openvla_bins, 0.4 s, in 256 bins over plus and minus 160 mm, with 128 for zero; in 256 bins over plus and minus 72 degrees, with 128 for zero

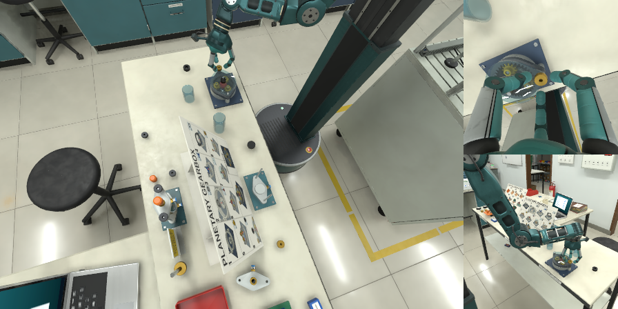R -54 -385 894, -6 36 93, 56 -76 33, 37, tips 0 -27 153, 23 14 153, -23 14 153. Base. Camera 787, 6 -37 -93

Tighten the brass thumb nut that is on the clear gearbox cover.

128 128 129 133 97 52 62 128 128 128 127 128 128 128 128 128 128 128 128
